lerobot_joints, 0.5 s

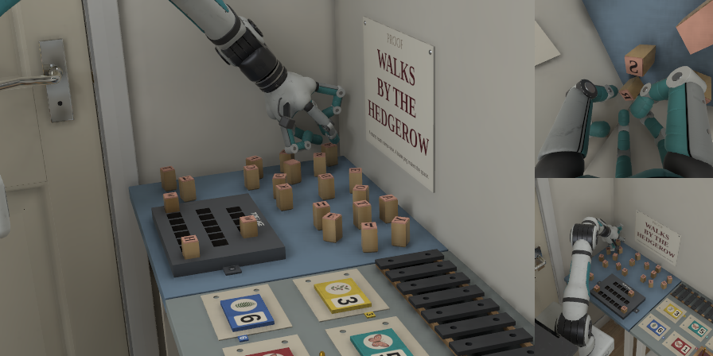R joints -30 57 74 -53 23 -22, 777 329 59, 62 0 -78, -10 99 -8, 28, tips 0 -28 147, 26 -9 108, 11 15 146, -11 15 147, -26 -8 108. Torso joints 670. Camera 107 -1126 559, 33 88 -34, 93 -37 -6
{"j1.pos": -30.3, "j2.pos": 57.3, "j3.pos": 73.9, "j4.pos": -53.1, "j5.pos": 23.0, "j6.pos": -22.0, "grip.pos": 18, "thumb_x.pos": 0.0, "thumb_y.pos": -28.4, "thumb_z.pos": 146.6, "index_x.pos": 26.0, "index_y.pos": -8.8, "index_z.pos": 108.0, "middle_x.pos": 10.5, "middle_y.pos": 15.1, "middle_z.pos": 146.3, "ring_x.pos": -11.0, "ring_y.pos": 15.1, "ring_z.pos": 146.8, "little_x.pos": -25.7, "little_y.pos": -8.4, "little_z.pos": 108.3, "t1.pos": 669.7}

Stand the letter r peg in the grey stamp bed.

{"j1.pos": -30.2, "j2.pos": 59.6, "j3.pos": 73.0, "j4.pos": -55.7, "j5.pos": 22.2, "j6.pos": -19.1, "grip.pos": 18, "thumb_x.pos": 0.0, "thumb_y.pos": -28.5, "thumb_z.pos": 146.6, "index_x.pos": 26.1, "index_y.pos": -8.9, "index_z.pos": 108.0, "middle_x.pos": 10.4, "middle_y.pos": 15.1, "middle_z.pos": 146.3, "ring_x.pos": -10.9, "ring_y.pos": 15.1, "ring_z.pos": 146.8, "little_x.pos": -26.2, "little_y.pos": -8.4, "little_z.pos": 108.8, "t1.pos": 669.7}
